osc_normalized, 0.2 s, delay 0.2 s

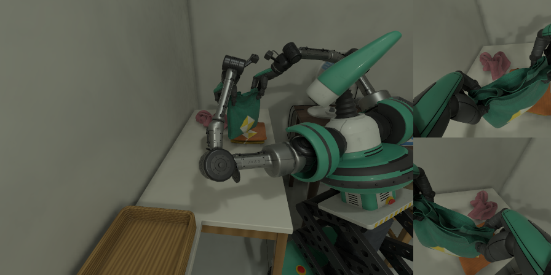R 455 162 254, -1 30 -95, 99 12 3, 3, tips 14 39 124, 21 56 126, 5 58 125, -13 50 122, -28 52 109. L 438 298 255, 7 -27 -96, -99 -11 -4, 3, tips 17 -41 122, 20 -60 125, 4 -58 124, -13 -55 122, -28 -57 109. Base. Camera -289 704 553, 82 -31 -48, -40 -91 -9

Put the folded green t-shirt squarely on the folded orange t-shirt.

[-0.048, -0.019, -0.022, -0.003, 0.014, -0.191, 1.00, 0.000, 0.000, 0.000, 0.000, 0.000, 0.000, 0.000, 0.000, 0.000, 0.000, 0.000, 0.000, 0.000, 0.000, 0.000, 0.049, -0.038, -0.020, 0.003, 0.030, -0.176, 1.00, 0.000, 0.000, 0.000, 0.000, 0.000, 0.000, 0.000, 0.000, 0.000, 0.000, 0.000, 0.000, 0.000, 0.000, 0.000, 0.000, 0.000, 0.000]
